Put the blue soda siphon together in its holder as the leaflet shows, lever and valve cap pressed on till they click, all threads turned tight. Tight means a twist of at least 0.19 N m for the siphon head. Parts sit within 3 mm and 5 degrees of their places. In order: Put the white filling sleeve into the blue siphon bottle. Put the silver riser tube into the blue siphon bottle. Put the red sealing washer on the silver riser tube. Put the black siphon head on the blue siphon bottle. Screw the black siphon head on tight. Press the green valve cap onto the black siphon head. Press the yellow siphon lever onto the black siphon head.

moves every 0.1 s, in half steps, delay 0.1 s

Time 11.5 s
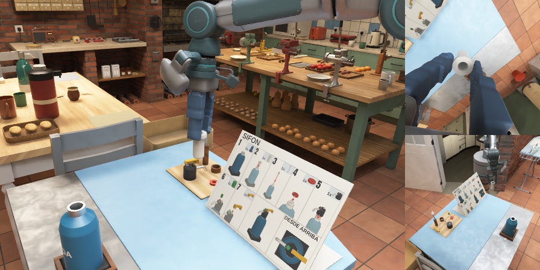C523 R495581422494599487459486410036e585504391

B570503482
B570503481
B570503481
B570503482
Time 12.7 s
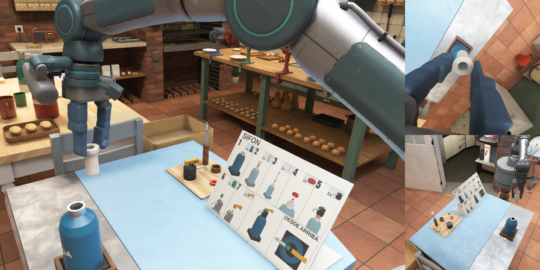C523 R438581400492599488445486418036e522504355

B536502490
B530502492
B524501494
B517501495
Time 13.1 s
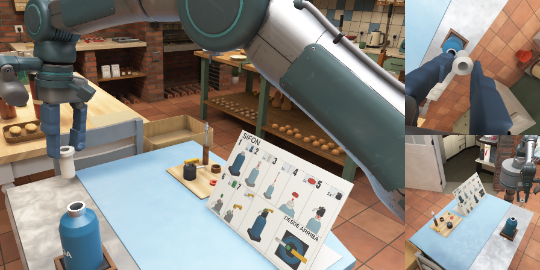C523 R425581396492599488443486419036e508503349

B511500497
hold
hold
hold
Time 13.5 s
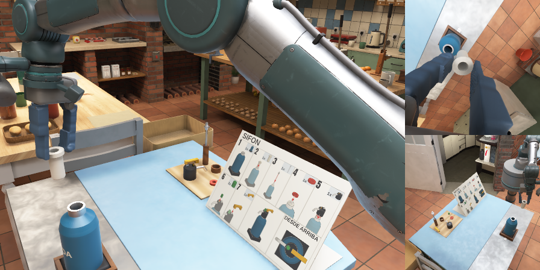C523 R423581396492599488442486420036e506503348

hold
hold
hold
hold
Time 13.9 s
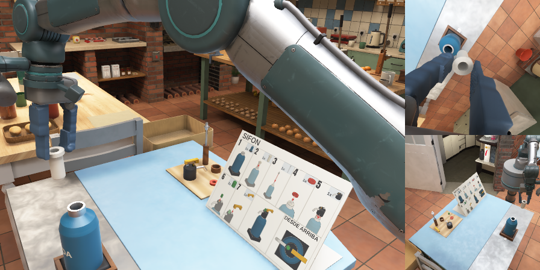C523 R423581396492599488442486420036e505504348

hold
R506506507
R506518517
R506538533
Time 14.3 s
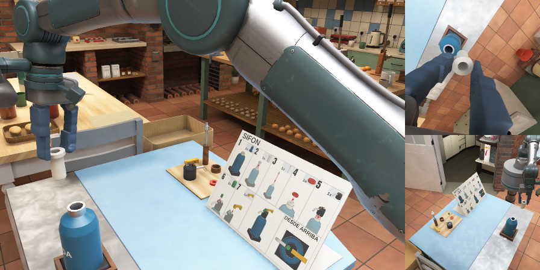C523 R423583398492599488442486420036e505505349

R505554546
R506566550
R509564545
R507548527
